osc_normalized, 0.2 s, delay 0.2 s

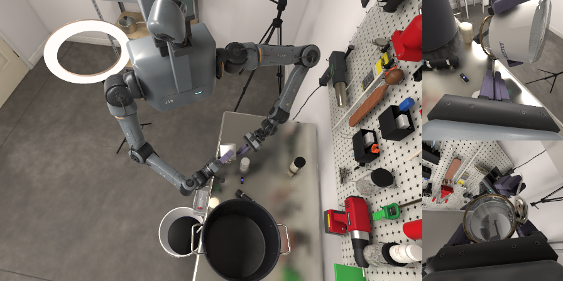R 290 142 195, -26 89 38, -53 20 -83, 80. L 298 198 139, 14 -76 -63, -98 -18 0, 6. Base. Camera 746 -121 1251, -46 16 -87, 36 93 -1

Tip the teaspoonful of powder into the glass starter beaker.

[0.010, -0.003, 0.003, 0.010, 0.030, 0.000, -0.50, 0.000, 0.000, 0.000, 0.000, 0.000, 0.000, 1.00, 0.000, 0.000, 0.000]
